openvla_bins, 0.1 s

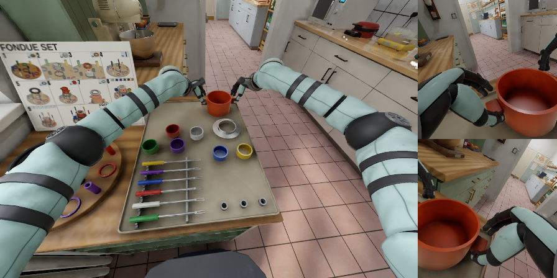R 113 -187 621, -37 56 74, -5 -81 58, 41, tips 13 13 104, 18 66 105, 3 66 105. L -23 -180 609, 51 45 73, 12 81 -58, 40, tips 13 -13 105, 20 -66 105, 5 -66 105. Base. Head -6 36. Camera 423, 2 -65 -76

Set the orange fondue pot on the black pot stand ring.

128 132 132 128 128 128 130 128 128 128 128 128 128 128 128 128 127 132 133 128 128 128 129 128 128 128 128 128 128 128 128 128 128 128 128 128 128
